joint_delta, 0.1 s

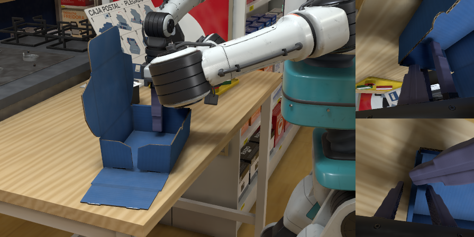R joints 92 17 -105 92 91 -75 76, 444 -35 32, 1 0 -100, 1 100 0, 49. L joints 76 38 -98 133 33 -55 57, 394 -32 90, 44 -58 -69, 80 60 0, 0. Torso joints 336. Base. Camera 136 1190 533, 19 -91 -36, -98 -21 -1

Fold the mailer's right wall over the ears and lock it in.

R494489498494494503507531 L545498519510589456494500 B500500500
